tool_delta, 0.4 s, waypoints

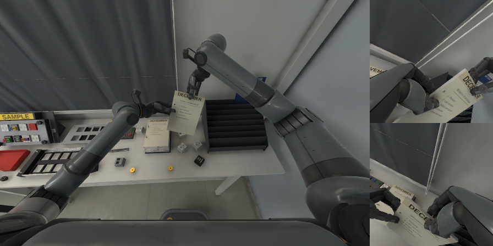R 25 369 473, -25 86 -45, -8 44 89, 0, tips 17 37 123, 24 54 124, 6 53 124, -13 53 120. L -61 429 441, 97 26 -4, 8 -43 -90, 3, tips 17 -35 124, 24 -55 125, 6 -55 125, -13 -54 121. Base. Head 0 50. Camera 723, 0 77 64, 100 0 0

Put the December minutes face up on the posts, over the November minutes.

R500499500500500500504t500497500i500503500m500503500r500503500 L500500500500500500497t505464483i499518491m500510494r500505498 B500500500
